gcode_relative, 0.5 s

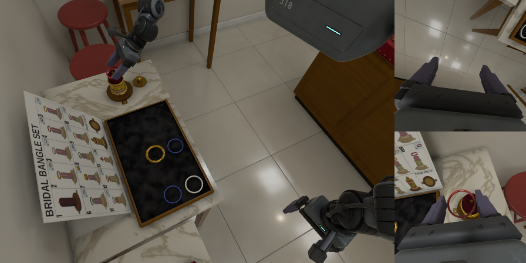R 421 -507 160, 71 -22 -66, -30 -95 0, 65. L 376 326 228, 3 -4 -100, -12 -99 3, 94. Base. Camera 643 169 829, -37 -33 -87, -73 68 5

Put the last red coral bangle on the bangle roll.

T1 G91 G1 X-1.2 Y-21.9 Z0.1 A0.0 B-0.1 C-1.2 S60.5
